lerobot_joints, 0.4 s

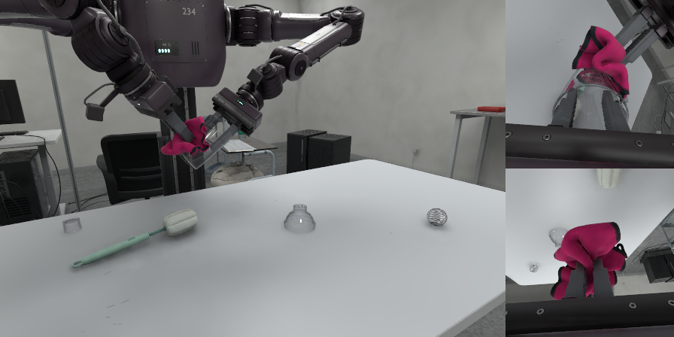R joints 84 42 -90 99 -64 28 42, 436 -35 244, -27 58 -77, -93 -36 6, 8. L joints 88 61 -117 127 -13 -3 -67, 410 16 226, 25 -77 -58, -58 -60 55, 32. Torso joints 768. Base. Camera 1036 -98 336, -91 31 -27, 33 94 -2
{"right_j1.pos": 84.1, "right_j2.pos": 42.2, "right_j3.pos": -90.2, "right_j4.pos": 99.0, "right_j5.pos": -63.9, "right_j6.pos": 28.2, "right_j7.pos": 41.6, "right_grip.pos": 8, "left_j1.pos": 87.7, "left_j2.pos": 60.7, "left_j3.pos": -116.7, "left_j4.pos": 127.1, "left_j5.pos": -13.3, "left_j6.pos": -3.2, "left_j7.pos": -67.1, "left_grip.pos": 29, "t1.pos": 768.5, "forward.pos": 0.0, "left.pos": 0.0, "turn_left.pos": 0.0}

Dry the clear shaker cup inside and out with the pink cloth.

{"right_j1.pos": 80.3, "right_j2.pos": 50.4, "right_j3.pos": -87.9, "right_j4.pos": 110.1, "right_j5.pos": -55.9, "right_j6.pos": 18.0, "right_j7.pos": 45.1, "right_grip.pos": 4, "left_j1.pos": 83.0, "left_j2.pos": 61.8, "left_j3.pos": -110.8, "left_j4.pos": 127.1, "left_j5.pos": -15.5, "left_j6.pos": -3.3, "left_j7.pos": -15.9, "left_grip.pos": 42, "t1.pos": 767.5, "forward.pos": -0.1, "left.pos": -0.1, "turn_left.pos": 0.0}
